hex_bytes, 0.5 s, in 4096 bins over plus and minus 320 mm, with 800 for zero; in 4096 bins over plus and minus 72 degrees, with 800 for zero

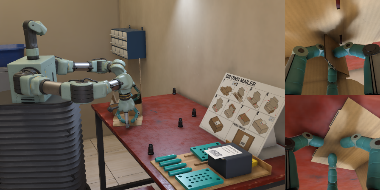R -92 599 1635, 6 98 17, 0 -17 99, 34, tips 0 -27 133, 21 13 133, -21 12 132. L -62 575 1983, 41 91 3, -32 11 94, 0, tips 0 11 128, 4 -4 132, -6 -4 132. Base. Camera 604, -1 26 96, 100 3 0

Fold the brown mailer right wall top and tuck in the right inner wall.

7F587372568380A806DB480080F7FD8027F97FF8008008008007FE8007FD7FF801E8F800800800800800800800800800800800800
